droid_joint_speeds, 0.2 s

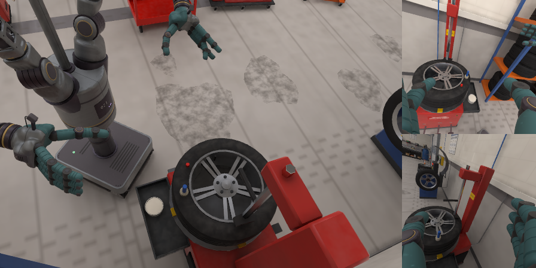R joints 58 -14 1 133 89 65 -64, 544 -477 825, 96 24 -15, 28 -91 30, 202, tips 0 -119 232, 37 116 235, 0 116 235, -37 116 235. L joints 16 3 -16 124 64 66 -27, 583 225 736, 51 -80 -32, -77 -59 25, 176, tips 0 105 233, 37 -162 209, 0 -99 235, -37 -162 209. Torso joints 232. Camera 976 -725 1685, -13 50 -86, 91 40 10

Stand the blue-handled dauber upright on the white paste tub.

[0.00, 0.00, 0.00, 0.00, 0.00, 0.00, 0.00, 0.00, 0.000, 0.000, 0.000, 0.000, 0.000, 0.000, 0.000, 0.000, 0.000, 0.000, 0.000, 0.000, -0.36, -0.10, 0.31, 0.13, -0.31, -0.95, 0.83, 0.20, 0.000, -0.017, 0.001, 0.000, 0.000, 0.000, 0.000, 0.031, 0.000, 0.000, 0.000, 0.000, 0.000]
